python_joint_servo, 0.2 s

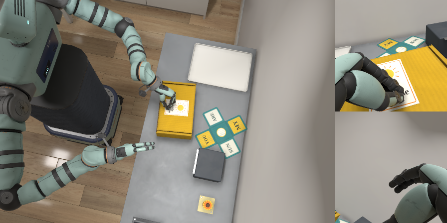R joints 34 84 -33 123 -17 -30 125, 564 -256 189, 70 40 -59, 62 8 78, 70, tips 13 -2 105, 17 81 105, 4 81 105. L joints 65 16 -39 89 47 -91 115, 609 -64 99, 16 -55 -82, -96 -28 0, 0, tips 12 -34 104, 18 -42 105, 4 -40 104. Torso joints 196. Base. Camera 684 -408 1280, -6 27 -96, 98 21 0
right.servo_j([0.590, 1.473, -0.580, 2.147, -0.304, -0.520, 2.186])
right.gripper.move(0.070)
right.move_thumb(0.013, -0.002, 0.105)
right.move_index(0.017, 0.081, 0.105)
right.move_middle(0.004, 0.081, 0.105)
left.servo_j([1.138, 0.283, -0.684, 1.559, 0.812, -1.586, 2.013])
left.gripper.move(0.000)
left.move_thumb(0.012, -0.034, 0.104)
left.move_index(0.018, -0.042, 0.105)
left.move_middle(0.004, -0.040, 0.104)
torso.move(0.196)
base.move(0.000, 0.000, 0.000)

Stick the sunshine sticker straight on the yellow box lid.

right.servo_j([0.591, 1.477, -0.579, 2.150, -0.301, -0.521, 2.187])
right.move_thumb(0.013, -0.001, 0.105)
left.servo_j([1.159, 0.288, -0.669, 1.572, 0.847, -1.626, 2.025])
left.move_thumb(0.013, -0.037, 0.103)
left.move_index(0.018, -0.039, 0.104)
left.move_middle(0.004, -0.040, 0.105)
